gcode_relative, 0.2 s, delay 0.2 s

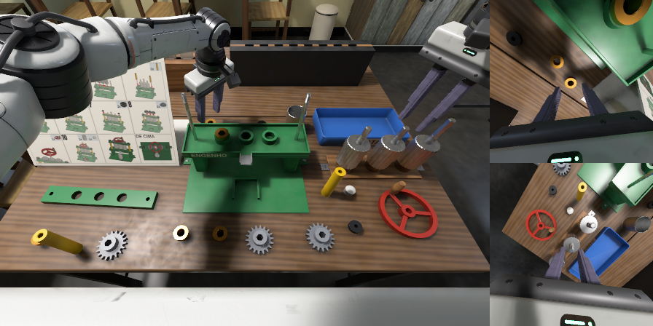R 481 -368 190, 0 0 -100, 86 50 0, 32. L 644 112 62, 14 17 -98, -77 64 0, 54. Base. Head 0 55. Camera 142 0 509, 57 0 -82, 0 -100 0

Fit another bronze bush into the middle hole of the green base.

T2 G91 G1 X-0.1 Y-0.4 Z-0.6
